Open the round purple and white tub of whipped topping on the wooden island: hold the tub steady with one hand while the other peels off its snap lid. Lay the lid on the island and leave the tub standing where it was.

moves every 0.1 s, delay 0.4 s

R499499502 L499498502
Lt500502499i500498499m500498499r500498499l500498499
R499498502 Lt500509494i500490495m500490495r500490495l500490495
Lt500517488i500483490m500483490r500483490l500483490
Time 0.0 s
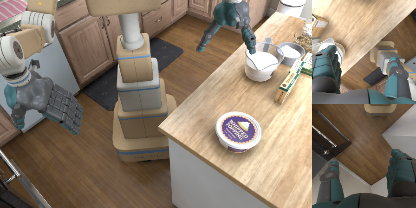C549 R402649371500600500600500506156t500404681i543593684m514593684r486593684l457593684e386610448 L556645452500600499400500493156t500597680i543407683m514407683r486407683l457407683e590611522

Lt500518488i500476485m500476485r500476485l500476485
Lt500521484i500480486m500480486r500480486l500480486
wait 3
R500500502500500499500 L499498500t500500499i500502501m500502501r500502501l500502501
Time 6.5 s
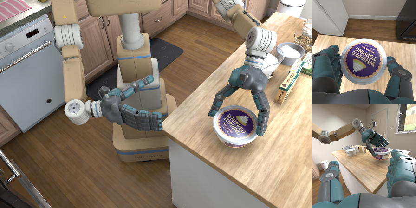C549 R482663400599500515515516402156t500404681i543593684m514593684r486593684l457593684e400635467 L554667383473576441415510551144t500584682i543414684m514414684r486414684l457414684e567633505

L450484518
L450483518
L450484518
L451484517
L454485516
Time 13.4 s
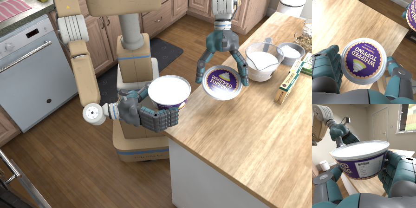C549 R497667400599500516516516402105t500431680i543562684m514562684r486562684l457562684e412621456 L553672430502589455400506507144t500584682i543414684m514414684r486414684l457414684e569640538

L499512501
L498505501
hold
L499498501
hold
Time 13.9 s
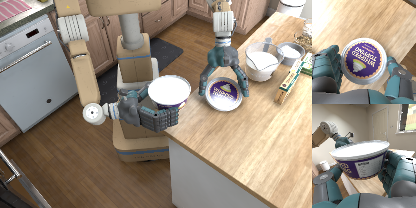C549 R497667400599500516516516402105t500431680i543562684m514562684r486562684l457562684e412621456 L555687431504590456400507504144t500584682i543414684m514414684r486414684l457414684e561646542

L499499501t500476505i500511503m500512503r500515504l500511503
Lt500492502i500504501m500504501r500505501l500504501
L499498501t500501500i500499500m500499500r500499500l500499500
L499497501t500501500i500498500m500498500r500498500
L499496501t500501500i500498500m500498500r500498500l500498500
Lt500501501i500498501m500498501r500498501l500498501
L499494501t500506500i500495499m500495499r500494499l500495499
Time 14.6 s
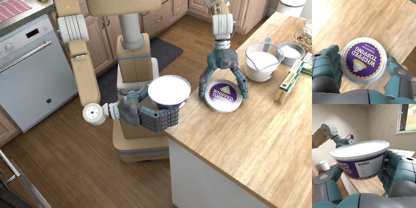C549 R497667400599500516516516402105t500431680i543562684m514562684r486562684l457562684e412621456 L555689431504590456400507504147t500586682i543413684m514413684r486413684l457413684e560647542

L499484501t500514496i500489495m500489495r500487494l500489495
L498471500t500516494i500489494m500489494r500487494l500489494
L493458497499502500500r500491495
Re499502503 L489450495498505500500t500507496i500496498m500496498r500496498l500496498
L483449491497508500500
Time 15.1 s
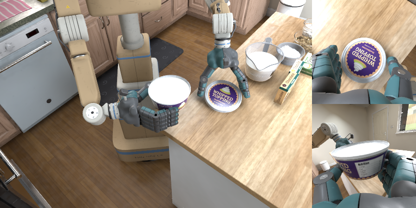C549 R497667400599500516516516402105t500431680i543562684m514562684r486562684l457562684e412620456 L555685431504590456400507504156t500593681i543406683m514406683r486406683l457406683e562645541

L477450487496510500500
L473451485496511500500
L472452485495512500500
L470455483495512500500
L468459482495512500500
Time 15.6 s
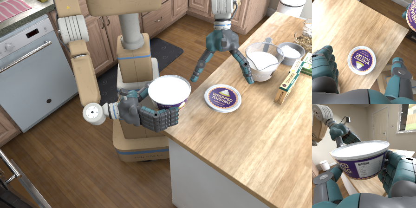C549 R497667400599500516516516402105t500431680i543562684m514562684r486562684l457562684e412621457 L548661427500588452401507514156t500605676i543398678m514398678r486398678l457398678e573636532

L462467478494513500500
L458476475494513501500
L455486473495511501500
L453494473495510500500
Re499502502 L455499474495510500500
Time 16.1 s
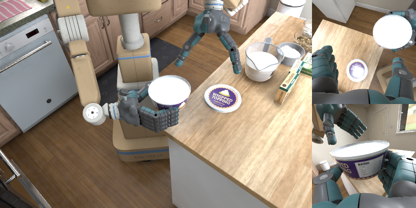C549 R497667400599500516516515402105t500431680i543562684m514562684r486562684l457562684e412621456 L531639418488583445407510535156t500605675i543398678m514398678r486398678l457398678e569635512

L460500477495509500500
L470500484496506500500
L480499490498503500500
L490499495499502500500
hold
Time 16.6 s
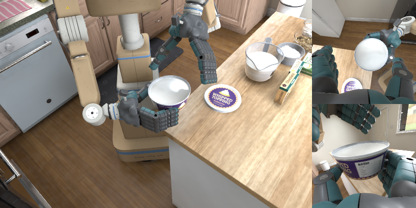C549 R497667399599500516516516402105t500431680i543562684m514562684r486562684l457562684e412622457 L506636404475578442416512553156t500605675i543398678m514398678r486398678l457398678e537646496

hold
hold
L497512501499499500500t500497502i500503502m500503502r500503502l500503502
L496526499t500492505i500509505m500509505r500509505l500509505
L496528500t500488505i500513505m500513505r500513505l500513505
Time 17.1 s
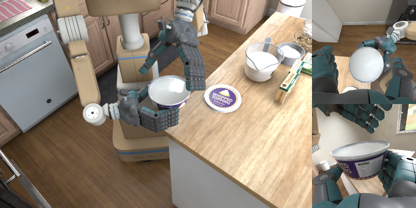C549 R497667400599500516516516402105t500431680i543562684m514562684r486562684l457562684e412621457 L500636401473577442418513556156t500605675i543398678m514398678r486398678l457398678e530647494

L497520500t500487504i500512503m500512503r500512503l500512503
L498510501t500488502i500510501m500510501r500510501l500510501
Lt500489500i500511500m500511500r500511500l500511500
Lt500488500i500512500m500512500r500512500l500512500
Lt500489500i500512500m500512500r500512500l500512500
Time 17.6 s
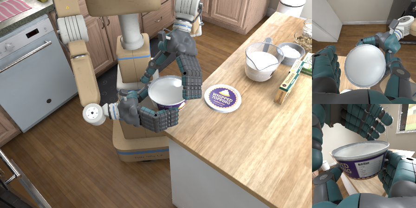C549 R497667400599500516516515402105t500431680i543562684m514562684r486562684l457562684e412621456 L499647400473576441418514555156t500596680i543409683m514409683r486409683l457409683e524652501

Lt500490500i500505500m500505500r500499500l500505500
Lt500501500i500501500m500501500r500501500l500501500
Lt500488503i500505501m500505501r500506501l500505501
Lt500474504i500512502m500512502r500513502l500512502
Lt500462503i500517503m500517503r500517503l500517503
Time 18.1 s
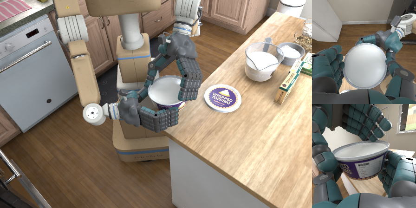C549 R497667400599500516516515402105t500431680i543562684m514562684r486562684l457562684e412621456 L499648400474576441418514555133t500582680i543423683m514423683r486423683l457423683e524652502

Lr500517502
Rt500527500i500489500m500488500r500489500l500489500 Lt500464501i500517502m500517502r500519502l500517502
R497495505t500509501i500496500m500496500r500496500l500496500e498502503 Lr500518502
R496494505t500499500i500501500m500501500r500501500l500501500e497504504 Lt500467502r500516502
Rt500499500i500501500m500501500r500501500l500501500e498502502 Lt500469502i500516502m500515502l500515502
R496495505t500499500i500502500m500502500r500502500l500502500 Lt500471502i500515501r500515501
R496495505t500499500i500502500m500502500r500502500l500502500 L499499501t500472502i500514501m500514501r500514501l500514501
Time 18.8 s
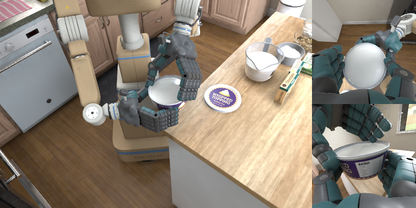C549 R497667400599500516516515402105t500430680i543562684m514562684r486562684l457562684e412622457 L499648400474576441418514555127t500577681i543424684m514424684r486424684l457424684e523653502

R494495504t500496500i500508500m500507500r500507500l500507500 L501499500t500473502
R485495502t500489500i500514500m500512500r500512500l500512500 L510501498t500474503i500513502m500513502l500513502
R474495501t500482500i500519499m500515500r500515500l500515500 L520504495t500475503i500512502m500512502r500512502l500512502
R463496500i500517500m500516500r500516500l500516500 L531507491t500477503i500511502m500511502r500511502l500511502
R455496498t500492500i500511499 L539509489t500478503
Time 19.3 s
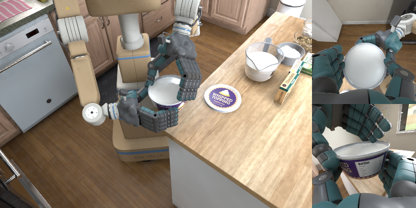C549 R497667400599500516516515402113t500427680i543565684m514565684r486565684l457565684e412622457 L499648400473576441418514555127t500577681i543425684m514425684r486424684l457425684e524652502

R452493495 L543509488m500511501l500511501
R452491495 L545510487
R456486496 L545510486t500476503r500513502
R462484498 L545510487
R473484500 L545510487499499500500
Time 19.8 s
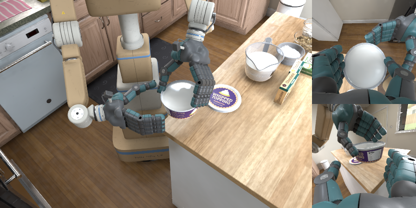C549 R480667397599500516515516402150t500410680i543586684m514586684r486586684l457586684e399629460 L515653395473577442418513555128t500578681i543424684m514424684r486424684l457424684e545647503

R482487501 L546511487
R492491502 L545512487
L542515488
L532521491
L522526494
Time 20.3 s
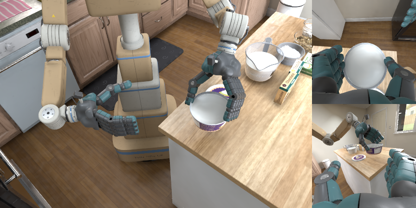C549 R460661394599500516515515402150t500410680i543586684m514586684r486586684l457586684e388632463 L539660385473576442418512555128t500578681i543424684m514424684r486424684l457424684e562637503

L512524497
L505519499
L501515501
R498497503 L499511502
L498504501
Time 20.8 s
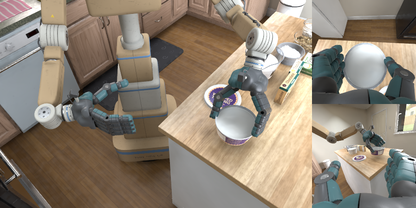C549 R459660394599500516516516402150t500410680i543586684m514586684r486586684l457586684e388632463 L558673379472576442417512555128t500578681i543424684m514424684r486424684l457424684e565633501

hold
hold
hold
hold
hold
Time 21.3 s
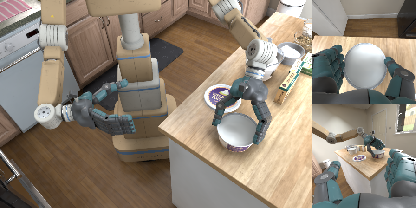C549 R459660394599500516516516402150t500410680i543586684m514586684r486586684l457586684e388631462 L559680378473576441417513555128t500578681i543424684m514424684r486424684l457424684e563635501

hold
L500497502
hold
Lm500512502r500512502l500512502
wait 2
Lt500488502i500506501m500506501r500506501l500506501
L498496501t500501500i500500499m500500499r500500499l500500499
Li500499500m500499500r500499500l500499500
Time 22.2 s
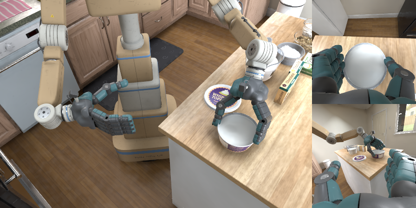C549 R459660394599500516516516402150t500410680i543586684m514586684r486586684l457586684e388631462 L559680378473576441417513555128t500578681i543424684m514424684r486424684l457424684e563635501

Lt500501500i500499500m500499500r500498500l500499500
L499496501t500500501i500498501m500498501r500498501l500498501
L499493501t500501501i500498501m500498501r500498501l500498501
L499484502t500507500i500493500m500493500r500493500l500493500
L500474503501500499500t500514500i500493501m500489500r500488500l500489500
L502464507503499499500i500488499m500492500r500492500l500492500
L503457512505498499500t500507501m500492500r500492500l500492500
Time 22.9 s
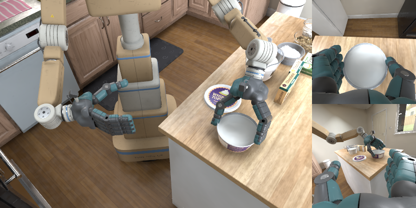C549 R459660394599500516516516402150t500410680i543586684m514586684r486586684l457586684e388631462 L559679378473576441417513555137t500583680i543420684m514420684r486420684l457420684e563635501

L505458515507498499500t500504499i500495499m500495499r500495499l500495499
L506463516508498499500
L505472514507498500500
L503480510505499500500i500499500m500499500r500499500l500499500
L501489505
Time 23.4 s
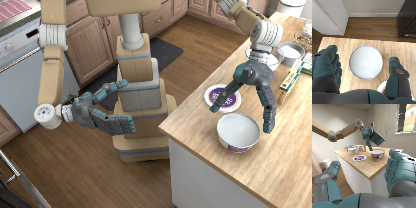C549 R459660394599500516516516403150t500410680i543586684m514586684r486586684l457586684e388631462 L561660382477580445416512553156t500596681i543407683m514407683r486407683l457407683e570628500

L500495502
hold
hold
hold
hold
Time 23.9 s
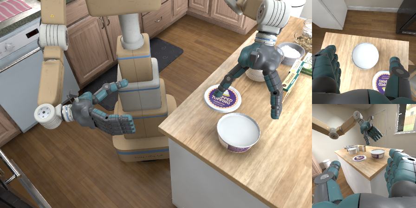C549 R459660394599500516516516402150t500410680i543586684m514586684r486586684l457586684e388631462 L563652386478584451415508552156t500597680i543406683m514406683r486406683l457406683e574623499

hold
hold
hold
hold
hold
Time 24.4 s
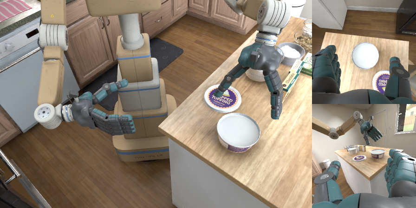C549 R459660394599500516516516402150t500410680i543586684m514586684r486586684l457586684e388631462 L563652386478584451415508552156t500597680i543406683m514406683r486406683l457406683e574623499

hold
hold
hold
hold
hold
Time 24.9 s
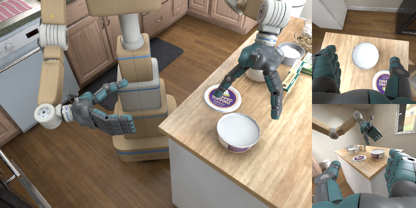C549 R459660394599500516516516402150t500410680i543586684m514586684r486586684l457586684e388631462 L563652386478584451415508552156t500597680i543406683m514406683r486406683l457406683e574623499

done
